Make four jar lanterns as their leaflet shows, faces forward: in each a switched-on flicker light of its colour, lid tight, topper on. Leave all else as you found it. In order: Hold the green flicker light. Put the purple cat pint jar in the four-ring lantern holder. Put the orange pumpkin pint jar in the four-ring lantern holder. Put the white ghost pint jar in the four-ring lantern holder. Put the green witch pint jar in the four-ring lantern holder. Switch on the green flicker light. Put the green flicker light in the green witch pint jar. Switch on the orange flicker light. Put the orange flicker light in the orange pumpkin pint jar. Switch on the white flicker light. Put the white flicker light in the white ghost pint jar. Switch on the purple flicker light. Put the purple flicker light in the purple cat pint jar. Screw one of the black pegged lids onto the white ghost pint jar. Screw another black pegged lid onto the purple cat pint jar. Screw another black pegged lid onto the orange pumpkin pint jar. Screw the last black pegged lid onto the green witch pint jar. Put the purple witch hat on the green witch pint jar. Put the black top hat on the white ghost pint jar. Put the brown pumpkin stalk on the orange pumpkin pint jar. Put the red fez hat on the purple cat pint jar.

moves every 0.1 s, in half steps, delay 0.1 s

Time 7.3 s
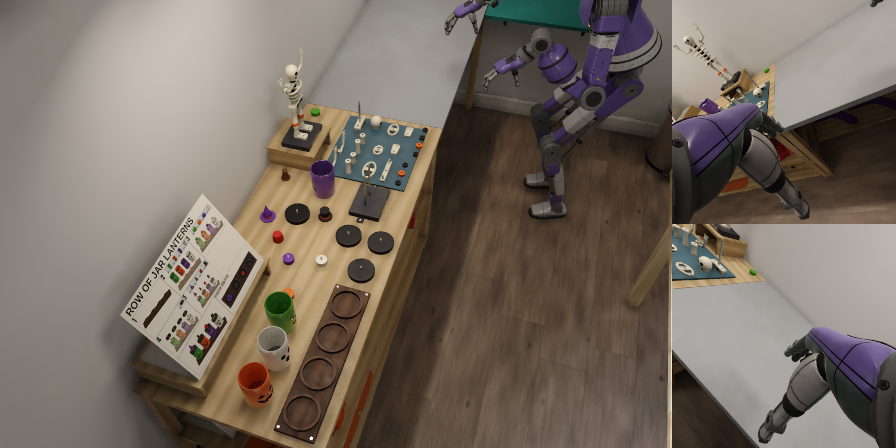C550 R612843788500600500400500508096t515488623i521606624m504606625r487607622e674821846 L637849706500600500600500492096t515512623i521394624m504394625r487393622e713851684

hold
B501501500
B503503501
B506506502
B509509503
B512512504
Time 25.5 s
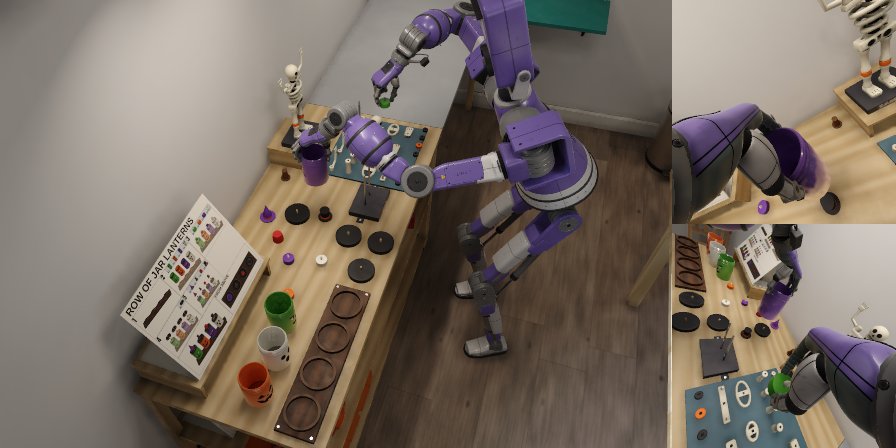C550 R523812642500600500408500461018t515524624i515569625m506545563r490543556e593780709 L462820590500600501597500474074t515496625i521407626m503407625r488411622e539800538

B508539482
Li499519500m502513499 B508540482
B508541482
B509542482
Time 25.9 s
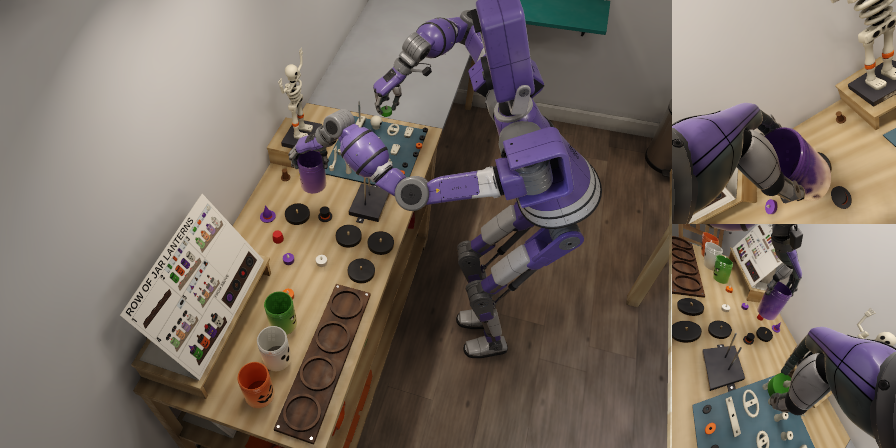C550 R523812631500600500406500466018t515524624i515569625m506545563r490543556e597780694 L460820582500600501595500469074t515496625i521407626m504407625r488411622e534800527

B509541481
B509542481
B508542481
B509542481
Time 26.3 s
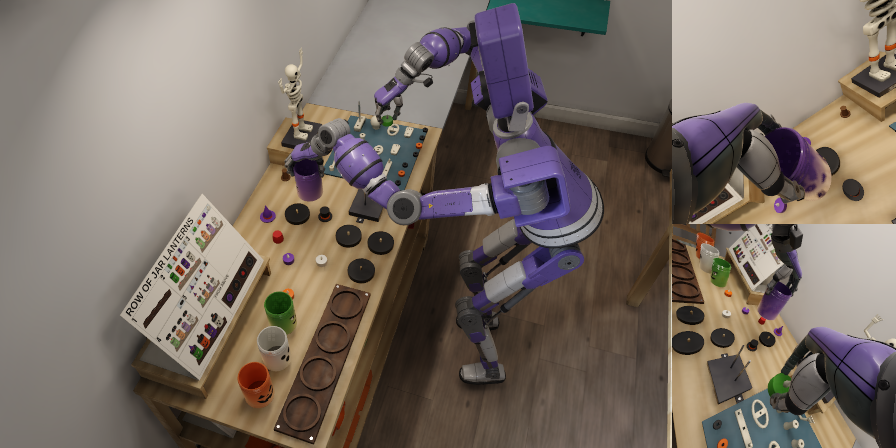C550 R523812619500600500404500471018t515524624i515569625m506545563r490543556e600780678 L458821573500600501593500464074t515496625i521407626m505407625r488411622e528800514

B509543480
B509544480
B509543481
B509542481
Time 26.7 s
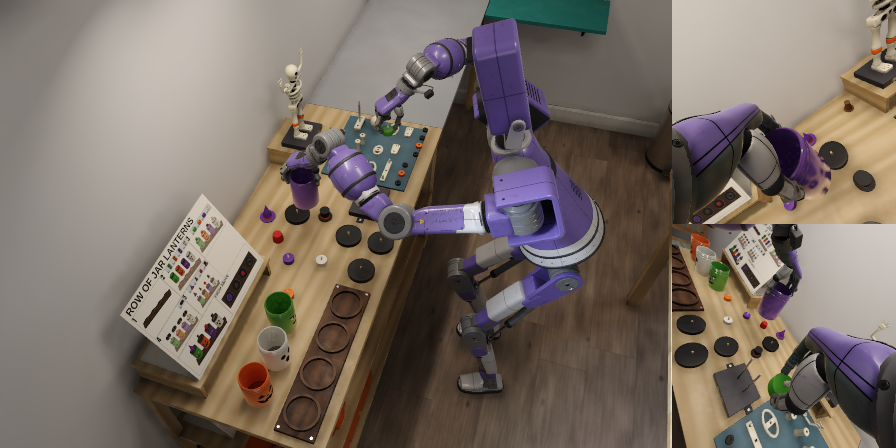C550 R522812608500600500403500476018t515524624i515569625m506545563r490543556e603780661 L455821566500600501591500459074t515496625i521407626m505407625r488411622e522800502

B509542481
B508542481
B508542481
B508541482
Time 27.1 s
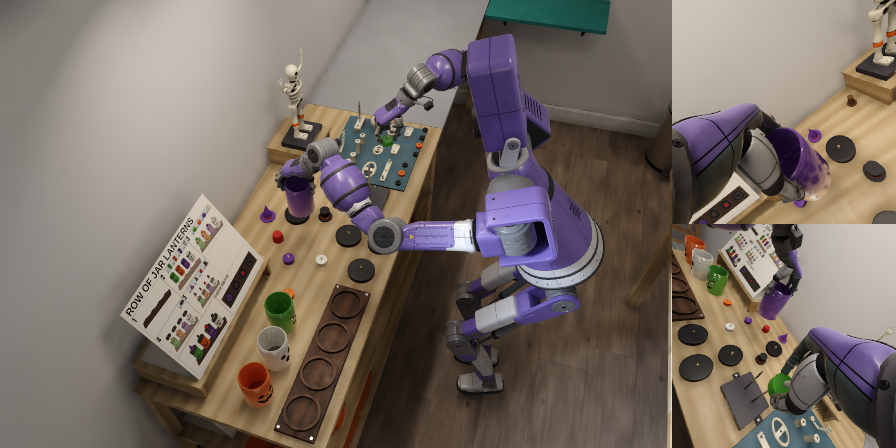C550 R521812595500600500402500482018t515524624i515569625m506545563r490543556e605780645 L451821557500600501589500454074t515496625i521407626m505407625r488411622e514800490

B509541482
B509540482
B508539482
B507538483
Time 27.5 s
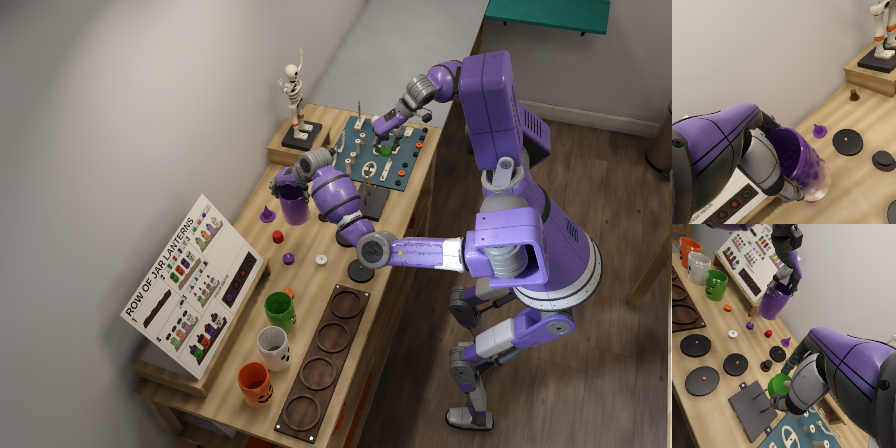C550 R519812584500600500401500487018t515524624i515569625m506545563r490543556e605780629 L447821549500600501586500449074t515496625i521407626m505407625r488411622e507800479

B507537483
B508536483
B508535484
B507533485
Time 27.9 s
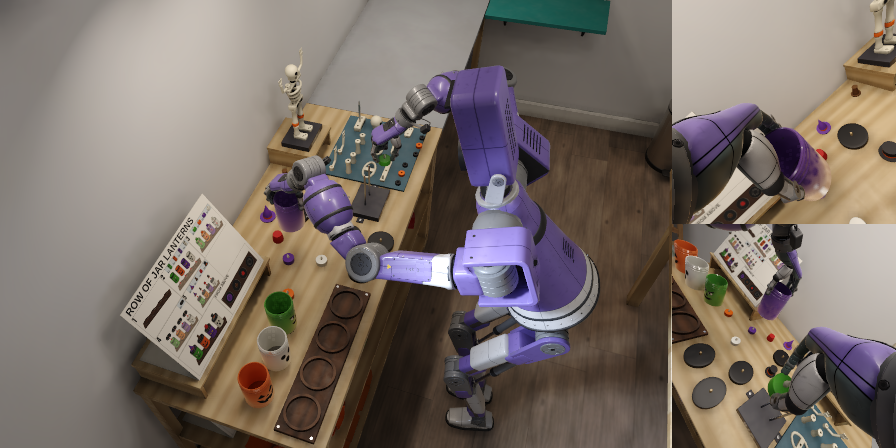C550 R517812573500600500400500492018t515524624i515569625m506545563r490543556e605780614 L443820542500600501584500445074t515496625i521407626m505407625r488411622e500800469

B506532486
B506531486
B506530487
B506529487
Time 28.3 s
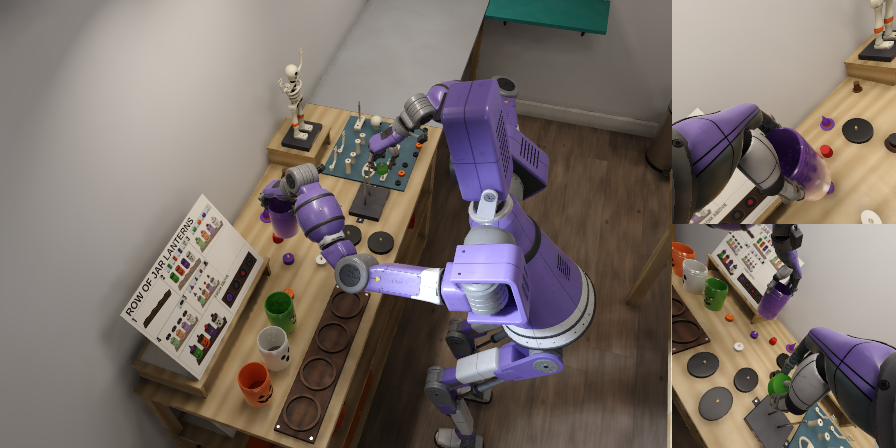C550 R515812565500600500400500496018t515524624i515569625m506545563r490543556e604780602 L440820537500600501581500442074t515496625i521407626m505407625r488411622e493800461

B505526488
B505524489
B504523490
B504522490
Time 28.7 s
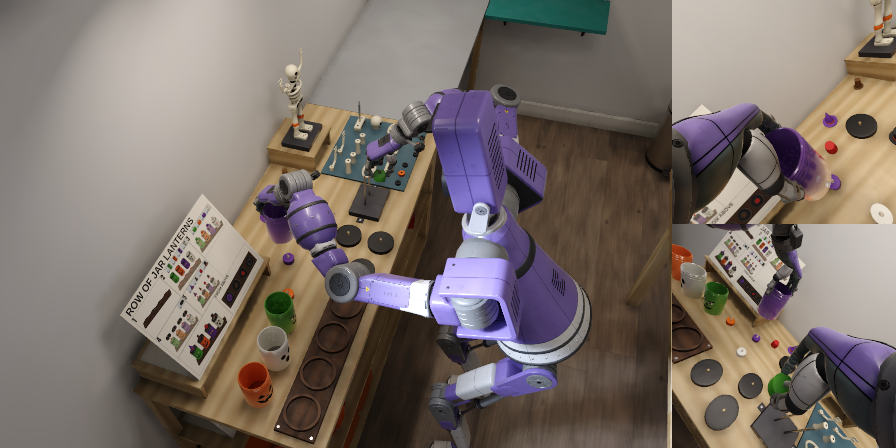C550 R512812558500600500400500499018t515524624i515569625m506545563r490543556e603780591 L437820532500600501579500439074t515496625i521407626m505407625r488411622e487800455

B504520491
B504518492
B503516493
B503514494
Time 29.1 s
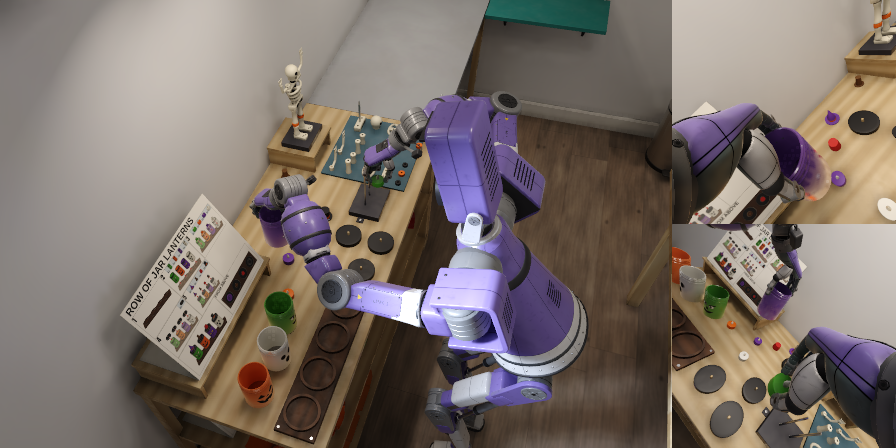C550 R510812552500600500400500502018t515524624i515569625m506545563r490543556e602780583 L434820529500600501578500437074t515496625i521407626m505407625r488411622e482800450

B502512494
B502510495
B501508496
Lt502469496m499513499 B501506497
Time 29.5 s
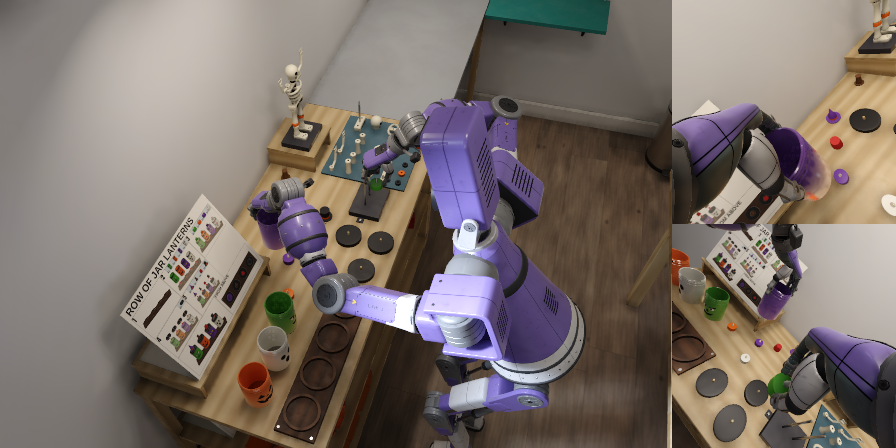C550 R509812549500600500400500503018t515524624i515569625m506545563r490543556e601780579 L433820527500600501577500436074t515496625i521407626m505407625r488411622e480800447

B501504498
hold
hold
hold
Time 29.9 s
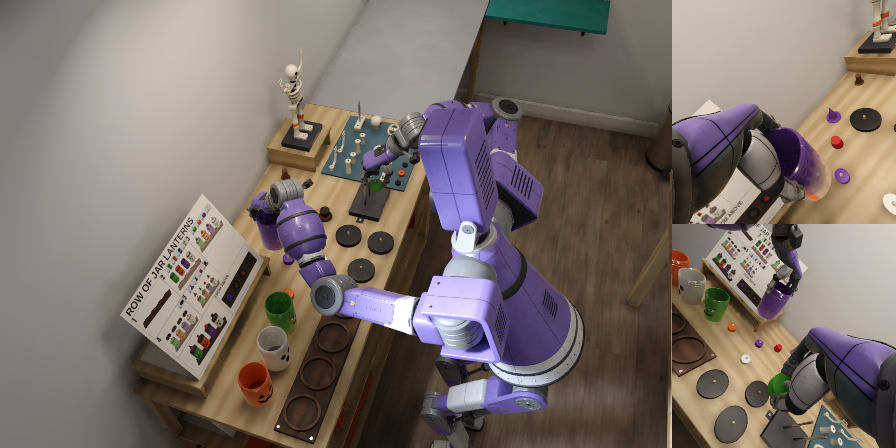C550 R509812548500600500400500504018t515524624i515569625m506545563r490543556e601780577 L432820527500600501576500435074t516496625i520407626m503407625r488411622e478800446

hold
hold
L501498498500502500500
L509500493500510500500
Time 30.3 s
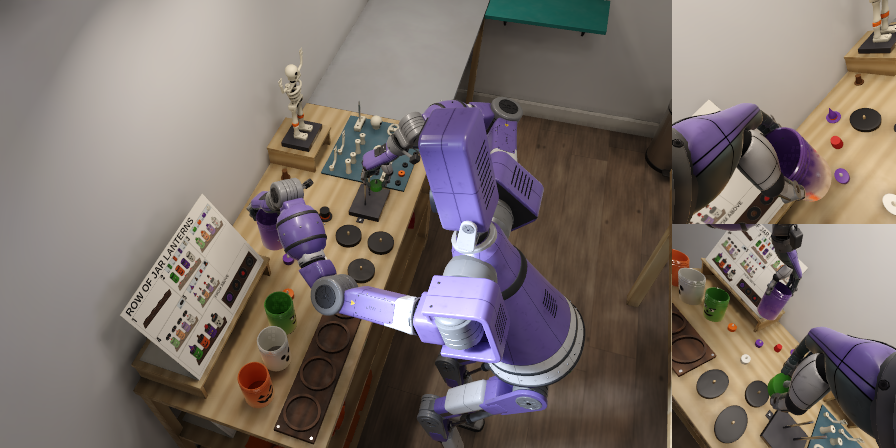C550 R509812549500600500400500504018t515524624i515569625m506545563r490543556e601780577 L432820527500600501576500435074t516496625i520407626m503407625r488411622e478800446

L522504483500524500500
L541510462500548500500t500469497i500519500m501513499
L556518445500570500500
L566524425500588500500
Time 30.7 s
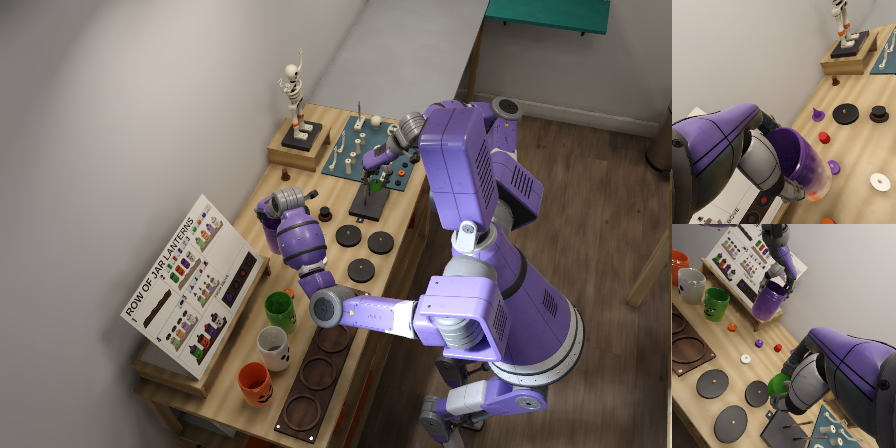C550 R509812549500600500400500504018t515524624i515569625m506545563r490543556e601780577 L438822522500600501558501419074t516496625i521407626m503407625r488411622e477804441

L569528411498600499500
L566532404498606499500
L564532398499608497500
L563534396499610497500
